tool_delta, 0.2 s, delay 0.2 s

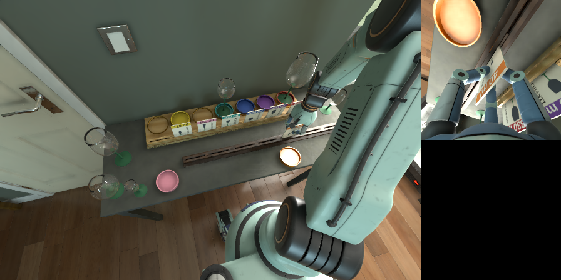R 368 646 391, 2 100 -7, -24 7 97, 0, tips 0 -9 145, 5 4 145, -4 3 146. Base. Head -14 62. Camera 717, 0 88 47, 100 0 0

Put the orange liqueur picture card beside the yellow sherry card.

R518498466500500500546t500531477i464479461m536479460 E501500
